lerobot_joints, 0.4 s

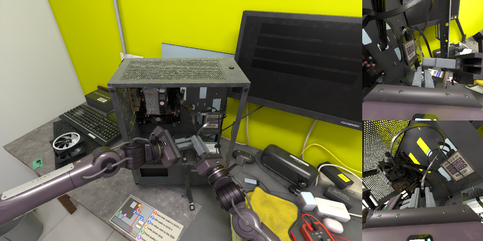R joints 8 28 -40 104 20 7 60, 590 -53 245, 86 43 27, 51 -66 -55, 13. L joints 55 44 -72 99 -12 1 47, 595 -30 227, 50 -83 -25, -86 -44 -27, 5. Torso joints 708. Base. Head 0 38. Camera 142 0 680, 79 0 -61, 0 -100 0
{"right_j1.pos": 7.5, "right_j2.pos": 28.2, "right_j3.pos": -39.8, "right_j4.pos": 104.1, "right_j5.pos": 19.6, "right_j6.pos": 7.0, "right_j7.pos": 60.4, "right_grip.pos": 12, "left_j1.pos": 54.5, "left_j2.pos": 43.5, "left_j3.pos": -72.2, "left_j4.pos": 99.3, "left_j5.pos": -12.3, "left_j6.pos": 0.6, "left_j7.pos": 46.6, "left_grip.pos": 5, "t1.pos": 707.6, "forward.pos": 0.0, "left.pos": 0.0, "turn_left.pos": 0.0, "pan.pos": -0.1, "tilt.pos": 37.7}

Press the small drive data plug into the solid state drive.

{"right_j1.pos": 7.5, "right_j2.pos": 28.2, "right_j3.pos": -39.8, "right_j4.pos": 104.1, "right_j5.pos": 19.5, "right_j6.pos": 7.2, "right_j7.pos": 60.5, "right_grip.pos": 0, "left_j1.pos": 54.5, "left_j2.pos": 43.4, "left_j3.pos": -72.3, "left_j4.pos": 99.2, "left_j5.pos": -12.4, "left_j6.pos": 0.5, "left_j7.pos": 46.6, "left_grip.pos": 15, "t1.pos": 707.6, "forward.pos": 0.0, "left.pos": 0.0, "turn_left.pos": 0.0, "pan.pos": -0.1, "tilt.pos": 37.8}
